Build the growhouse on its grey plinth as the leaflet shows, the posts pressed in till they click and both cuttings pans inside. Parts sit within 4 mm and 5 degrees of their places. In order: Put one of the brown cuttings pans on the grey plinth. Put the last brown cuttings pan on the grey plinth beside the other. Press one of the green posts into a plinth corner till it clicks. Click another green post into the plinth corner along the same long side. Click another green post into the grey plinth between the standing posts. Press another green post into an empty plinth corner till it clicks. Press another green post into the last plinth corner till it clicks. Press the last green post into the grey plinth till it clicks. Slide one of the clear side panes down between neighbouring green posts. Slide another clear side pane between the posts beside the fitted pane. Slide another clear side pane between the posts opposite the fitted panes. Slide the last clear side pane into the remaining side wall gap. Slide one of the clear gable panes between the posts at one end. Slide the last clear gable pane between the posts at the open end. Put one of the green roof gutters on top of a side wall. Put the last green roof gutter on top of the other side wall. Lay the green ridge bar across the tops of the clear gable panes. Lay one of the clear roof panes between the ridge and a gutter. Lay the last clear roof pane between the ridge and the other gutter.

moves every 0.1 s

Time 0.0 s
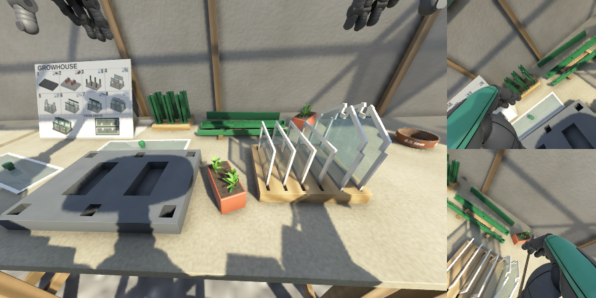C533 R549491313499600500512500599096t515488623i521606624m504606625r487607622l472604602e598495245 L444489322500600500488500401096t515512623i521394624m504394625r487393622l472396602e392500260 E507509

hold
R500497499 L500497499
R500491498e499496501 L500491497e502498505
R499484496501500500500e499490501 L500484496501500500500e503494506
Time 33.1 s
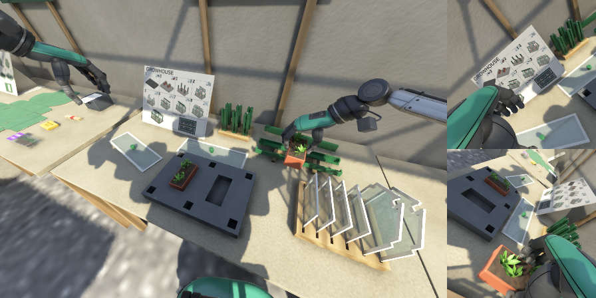C544 R556586340500600499409500541049t516514624i521578625m504578625r487577622l472574609e616534257 L403545358500600501454501411064t515493625i521414625m504414625r487413622l472411609e376536265 E507537

R450504485500488501500e490501516
R450505483500489500500
R450505482500490500500
R451505482500491501500t498522496i499488499r501497499
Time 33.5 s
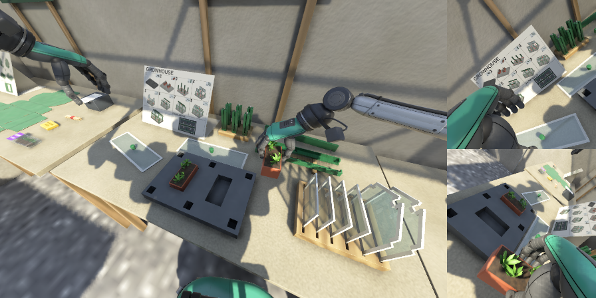C544 R535588333500600499404500526049t516514624i521578625m504578625r487577622l472574609e611535264 L403545358500600501454501411064t515493625i521414625m504414625r487413622l472411609e376536265 E507537

R452506482500492501500
R454507482500494500500e485499518
R457506483e485497517
R467503487500499500500e487498513
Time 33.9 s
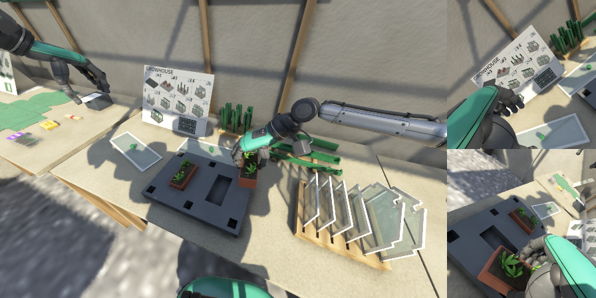C544 R515591326500600499402500519049t514514624i520578626m504578625r488578621l472574609e605535271 L403545358500600501454501411064t515493625i521414625m504414625r487413622l472411609e376536265 E507537

R477501491e490499509
R489500495e496499504
hold
R501499500500500501500
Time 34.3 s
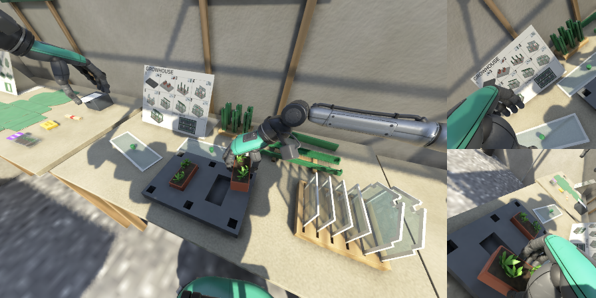C544 R511591324500600499402500519049t514514624i520578626m504578625r488578621l472574609e602535274 L402545358500600501454501411064t515493625i521414625m504414625r487413622l472411609e376536265 E507537

hold
R500499500
B500500499
Rt501522496i500488498r500497500 B499503492
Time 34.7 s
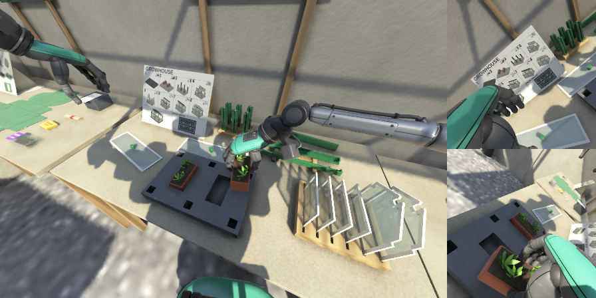C544 R511591324499600499402500519049t514514624i520578626m504578625r488578621l472574609e603535274 L402545358500600501454501411064t515493625i521414625m504414625r487413622l472411609e376536264 E507537

B497509480
B496516464
B495521451
B495526440
